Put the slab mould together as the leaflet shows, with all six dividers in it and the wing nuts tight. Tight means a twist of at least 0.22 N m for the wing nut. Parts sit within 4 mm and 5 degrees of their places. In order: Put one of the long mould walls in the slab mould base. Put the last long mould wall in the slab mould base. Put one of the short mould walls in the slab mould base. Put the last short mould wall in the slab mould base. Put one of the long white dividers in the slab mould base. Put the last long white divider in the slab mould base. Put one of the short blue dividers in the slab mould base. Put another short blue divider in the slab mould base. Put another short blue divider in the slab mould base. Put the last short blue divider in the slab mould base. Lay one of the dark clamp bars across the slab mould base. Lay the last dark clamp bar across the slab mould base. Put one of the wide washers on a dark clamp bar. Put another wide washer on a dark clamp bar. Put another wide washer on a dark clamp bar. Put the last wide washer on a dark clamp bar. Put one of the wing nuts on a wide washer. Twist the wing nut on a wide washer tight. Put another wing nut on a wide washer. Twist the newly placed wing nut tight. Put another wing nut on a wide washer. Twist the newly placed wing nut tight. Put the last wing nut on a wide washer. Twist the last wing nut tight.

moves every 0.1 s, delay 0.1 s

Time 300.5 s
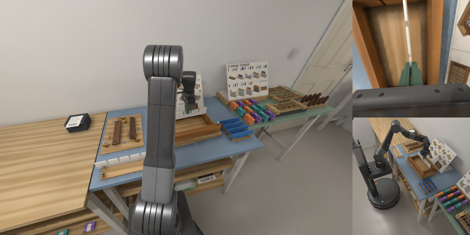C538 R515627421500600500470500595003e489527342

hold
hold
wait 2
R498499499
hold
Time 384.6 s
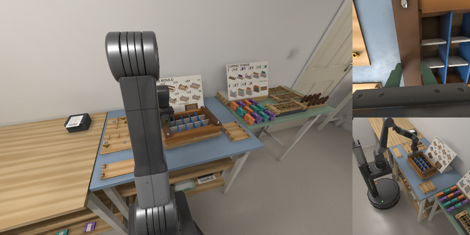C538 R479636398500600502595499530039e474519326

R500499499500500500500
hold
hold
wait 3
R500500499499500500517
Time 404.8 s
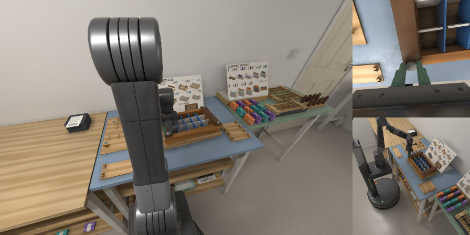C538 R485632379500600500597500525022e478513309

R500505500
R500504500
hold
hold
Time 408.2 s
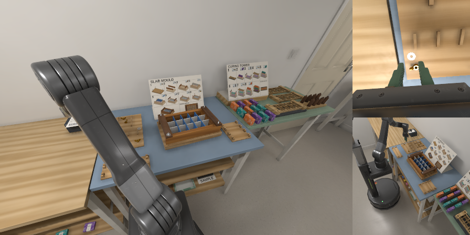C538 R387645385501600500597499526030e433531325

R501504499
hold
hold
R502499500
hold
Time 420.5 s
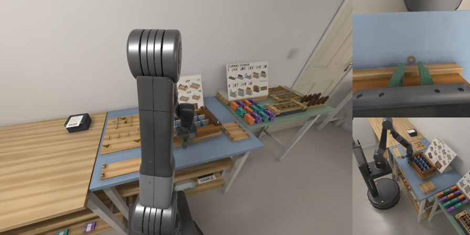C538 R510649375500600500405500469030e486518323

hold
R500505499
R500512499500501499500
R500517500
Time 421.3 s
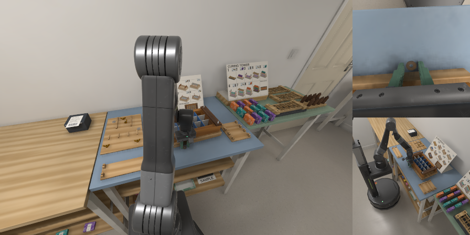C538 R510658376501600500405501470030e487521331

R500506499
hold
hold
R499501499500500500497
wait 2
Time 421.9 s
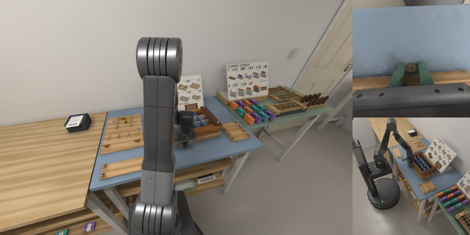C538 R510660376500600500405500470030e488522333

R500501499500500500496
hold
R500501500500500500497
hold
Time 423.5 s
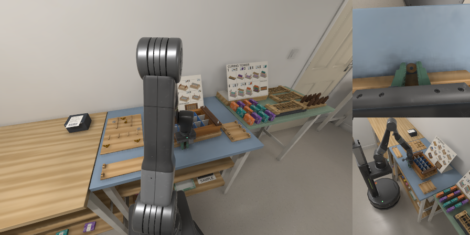C538 R510660376500600500405500470022e488522333

R500479499
R499474499
R500470500
R501468500
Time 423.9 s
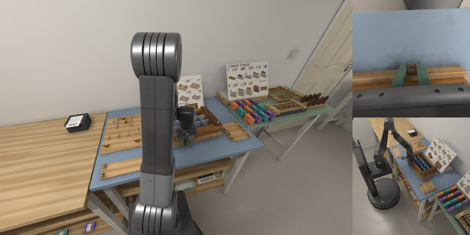C538 R510652376500600500405500470022e487519326

R501468500
R501469501
R503469501
R505470502
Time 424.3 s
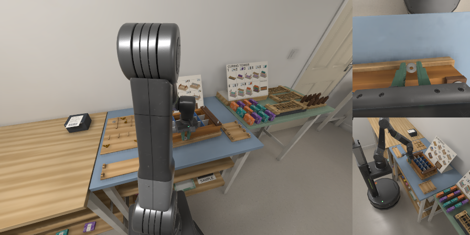C538 R511636376500600500405500470022e485514312

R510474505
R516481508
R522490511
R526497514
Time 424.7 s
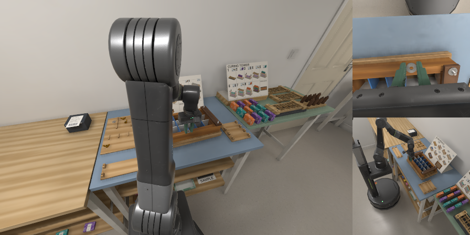C538 R516626379500600500405500470022e487514311

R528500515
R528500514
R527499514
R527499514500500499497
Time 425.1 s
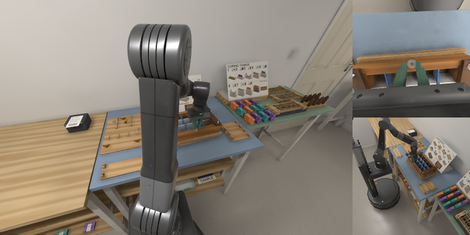C538 R527626385500600500405500470019e491516317

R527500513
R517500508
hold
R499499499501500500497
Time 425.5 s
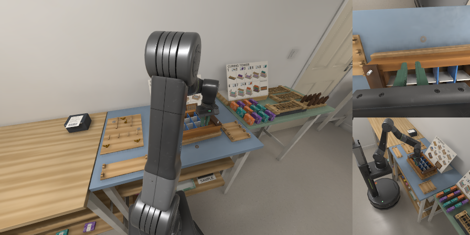C538 R538626390500600499405500470016e496519323

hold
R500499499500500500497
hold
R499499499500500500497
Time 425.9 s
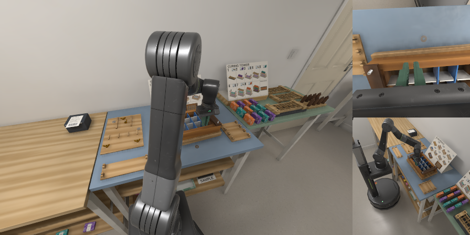C538 R538626390500600500405500470010e496519323

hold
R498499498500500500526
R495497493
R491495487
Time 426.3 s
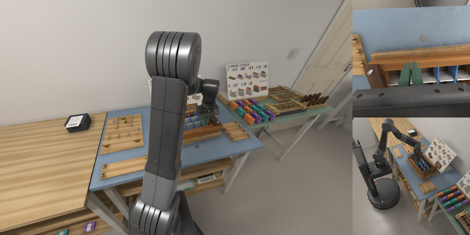C538 R538626390500600500405500470004e496519323

R485500479
R481509475
R483525479
R489538486
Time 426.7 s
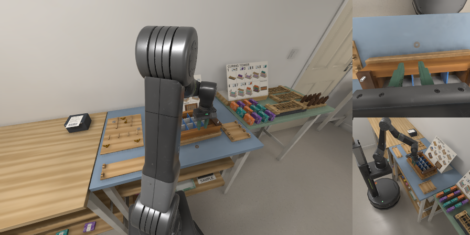C538 R532627382500600500405500470030e492516317

R495541492
R497537496
R498528498
R499519499
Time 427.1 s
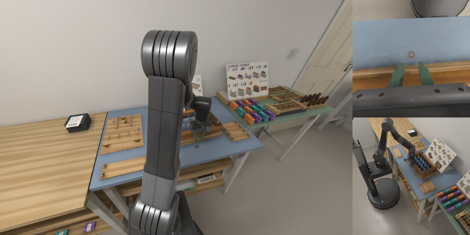C538 R529644378500600500405500470030e494519324

R499509499
hold
hold
hold
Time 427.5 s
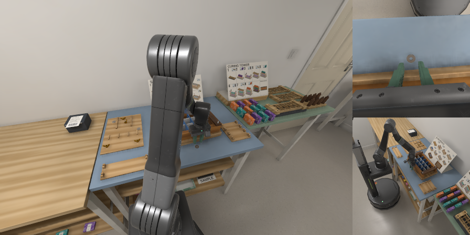C538 R529649378500600500405500470030e495520328

R500505499
R500512499501499500500
R500517500
R500518499
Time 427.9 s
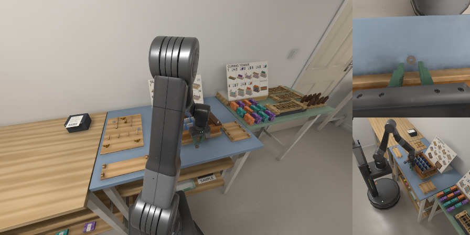C538 R529653378500600501405500469030e496521330

R499515499
R499510499
R500507499
R500505499
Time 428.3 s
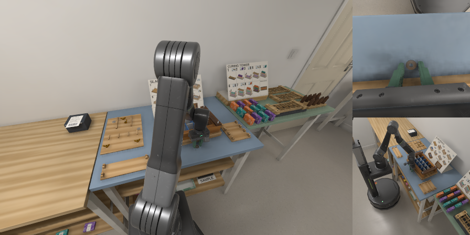C538 R529659378500600500405500469030e498524335

hold
hold
R499501499500500500497
R499501499500500500496
hold
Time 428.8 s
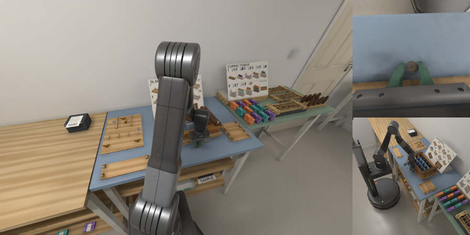C538 R529660378500600501405500469030e498525336

hold
R499501500500500500497
hold
R499501500500500500497
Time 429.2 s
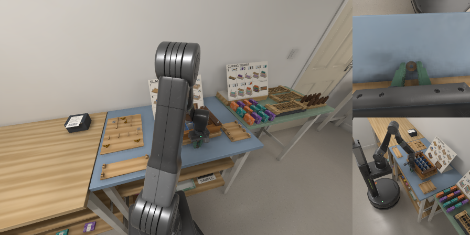C538 R529660378500600500405500469022e498525336

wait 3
R499495499
R499488499
R500480499
R500476500
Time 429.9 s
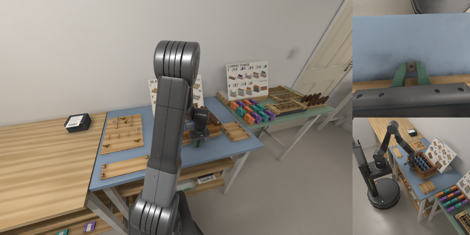C538 R529658378500600500405500469022e497524334

R499476499
R499479499
R499485499
R500490499
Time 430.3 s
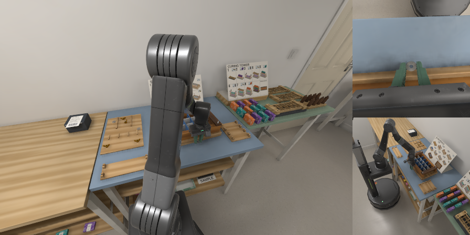C538 R529648378500600500405500469022e495520327

hold
hold
hold
R499493500
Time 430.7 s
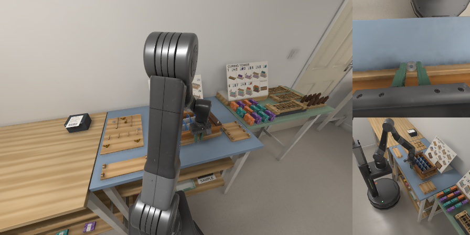C538 R529645378500600500405500469022e495519325

R499486500
R501480500
R503476501
R507474505
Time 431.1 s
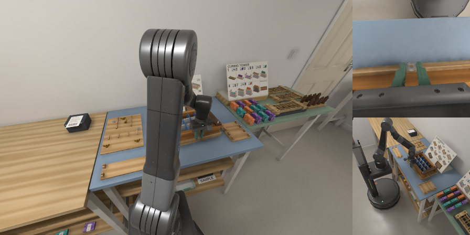C538 R530637379500600500405500469022e493517320

R512475509
R517479513
R520484515
R521489517
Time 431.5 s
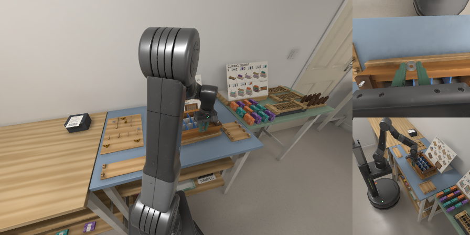C538 R537628384500600500405500469022e495517320

R522493518
R523496518
R524498518
R524499518
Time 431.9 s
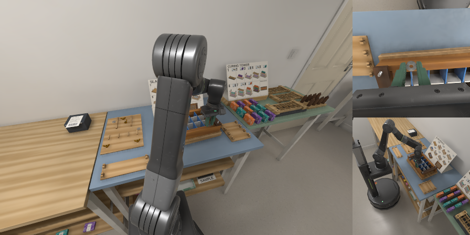C538 R546626391500600500405500469022e499520325

R523500518
R523501518
R522502517
R519503514
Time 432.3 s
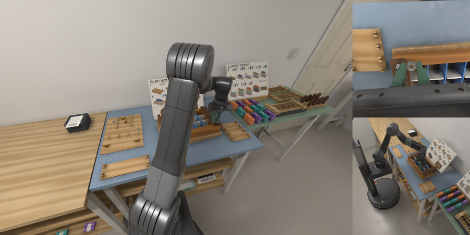C538 R557626400500600500405500469022e505525333

R515504512
R509505507
R504505502
R501502500
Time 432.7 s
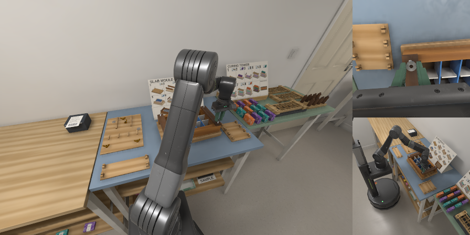C538 R563629404500600500405500469022e510530339

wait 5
R499499498
hold
hold
hold
hold
R500501499
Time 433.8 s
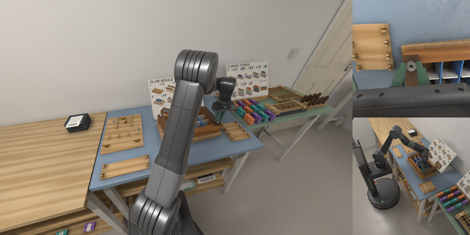C538 R563629404500600500405500469022e510530339

R500502499
R499504499
R499505499
R499505499
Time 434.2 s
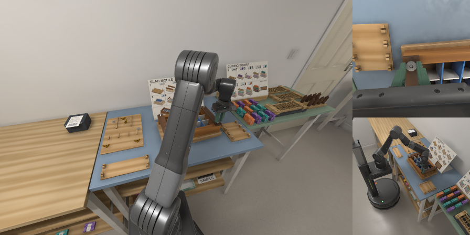C538 R563631404500600500405500469022e511531340

R499504499
R499504499
R500504499
R500503498
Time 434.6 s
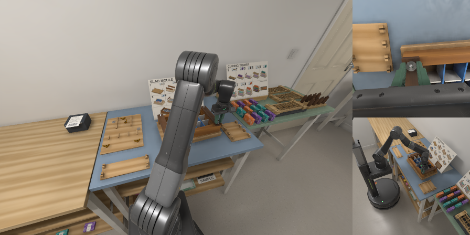C538 R563634404500600500405500469022e511532341

hold
R499499499
hold
R499499499500500500508
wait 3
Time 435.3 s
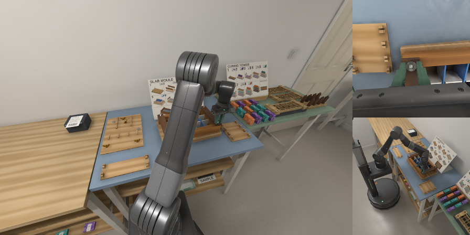C538 R563634404500600500405500469022e511532341

hold
R499493499
R498485499
R486483501501497500500
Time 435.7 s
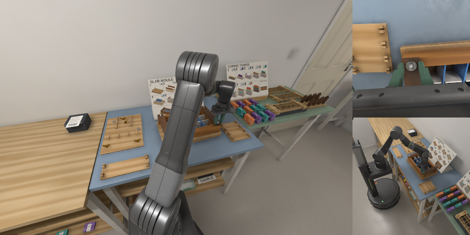C538 R563633404500600500405500469030e511531341

R469487504501494500500
R456492506500491499500
R451495507500490499500
R448497507500489500500
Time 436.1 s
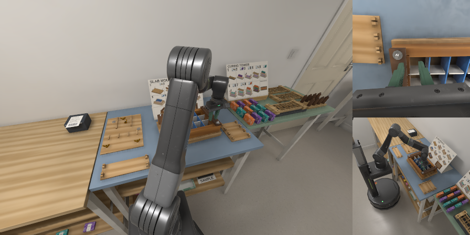C538 R551628406500600501408501461030e504527338

R448498507500489501500
R448499508500489501500
R448499508500489500500
R448499507500490500500
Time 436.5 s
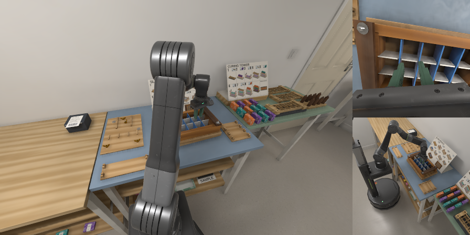C538 R529627410500600501416500446030e494524336

R448499507500490500500
R449499507500489500500
R449499507500489501500
R449499507500490501500
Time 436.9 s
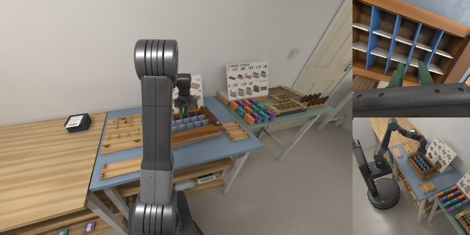C538 R506627414501600500426501433030e484523336

R448499507500490500500
R448499507500489500500
R449499507500489501500
R449499508500489501500
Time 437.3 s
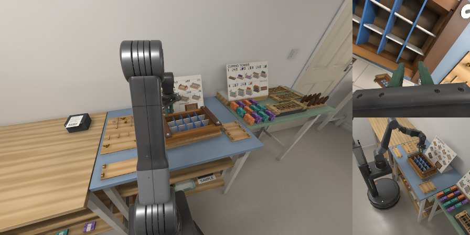C538 R483627418501600500438501422030e475524337

R449500508500489501500
R449500508501490500500
R449499507501490500500
R449499507500489501500
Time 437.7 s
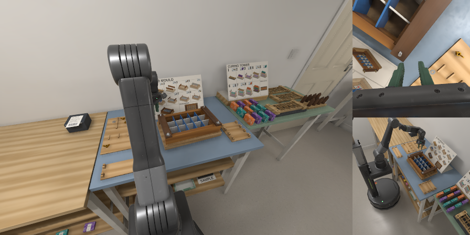C538 R460627422501600500452501413030e466527339

R449500508500489501500
R449500508500489500500
R449499507500489500500
R449499507500490501500
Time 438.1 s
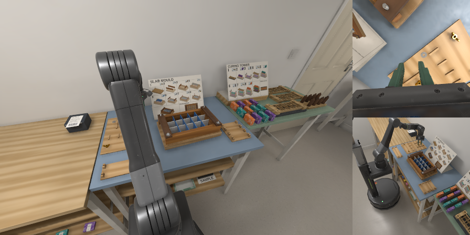C538 R437627426501600500467501406030e455531343

R449500507500490501500
R450500508500489501500
R450500508500489500500
R450503507501490500500
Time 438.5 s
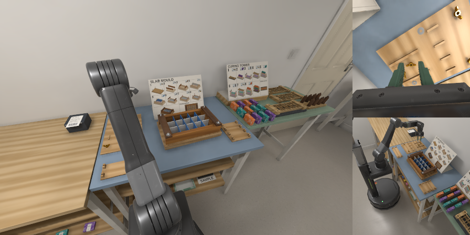C538 R414627430500600500483500401030e444539347

R450506507501490501500
R453513508500490501500
R456521507500490500500
R465528505500492500500
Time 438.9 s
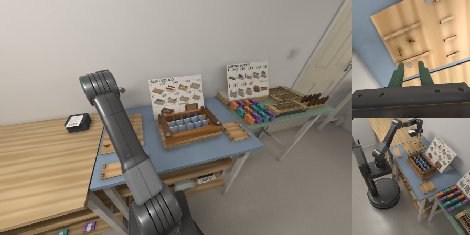C538 R392631434500600500499500400030e432551352

R476532503500495501500
R487529502500497501500
R495521501
R500511500
